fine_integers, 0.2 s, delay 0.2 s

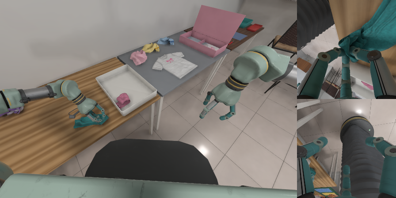R 377 -258 1000, -10 14 -98, -99 -6 10, 89, tips 0 -53 147, 46 26 146, -46 26 147. L 400 295 840, -20 -48 -86, 32 79 -52, 3, tips 0 14 147, 5 -4 146, -5 -5 146. Base. Head 3 52. Camera 101 4 1425, 62 3 -79, 5 -100 0
37683,-25816,99988,-22436,21375,2713,8949,0,-5284,14676,4555,2638,14639,-4572,2631,14682,40025,29481,83978,-5570,-28733,8013,272,0,1357,14675,544,-438,14636,-546,-519,14626,0,0,0,489,9002

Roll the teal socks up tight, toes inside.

37687,-25804,99986,-22436,21387,2707,9000,0,-5308,14677,4564,2695,14624,-4582,2688,14668,40604,30674,84244,-4410,-27949,10739,0,0,338,14197,-369,273,14024,395,212,14020,6,-3,-1,483,9000
